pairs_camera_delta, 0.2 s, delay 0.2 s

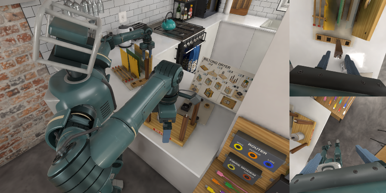R 64 97 596, 0 76 65, 4 65 -76, 110. L 18 -314 1382, 0 76 65, 85 -34 40, 46. Base. Camera 899, 0 -76 -65

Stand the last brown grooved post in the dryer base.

R: position x=+0 y=+0 z=+0 | L: position x=+0 y=+38 z=+33 rotation rx=+0.0 ry=+0.2 rz=-0.3 | base forward=+0 left=+0 turn_left=+0.0
